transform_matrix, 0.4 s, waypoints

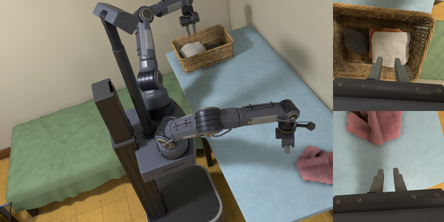R 499 -421 973, 0 0 -100, -42 -91 0, 20. L 409 580 1016, -1 -1 -100, -100 0 1, 26. Base. Camera 19 -1274 2201, 4 73 -68, 94 -25 -22
right matrix: 0.906 -0.424 0.003 0.499 -0.424 -0.906 0.003 -0.421 0.001 -0.004 -1.000 0.973; gripper: 0.020
left matrix: 0.001 -1.000 -0.007 0.409 -1.000 -0.001 -0.006 0.580 0.006 0.007 -1.000 1.016; gripper: 0.026
base: 0.000 0.000 0.000

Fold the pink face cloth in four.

right matrix: 0.906 -0.424 0.003 0.499 -0.424 -0.906 0.006 -0.422 0.000 -0.006 -1.000 0.972
left matrix: 0.001 -1.000 -0.007 0.409 -1.000 -0.001 -0.003 0.578 0.003 0.007 -1.000 1.017
base: 0.000 -0.103 0.001
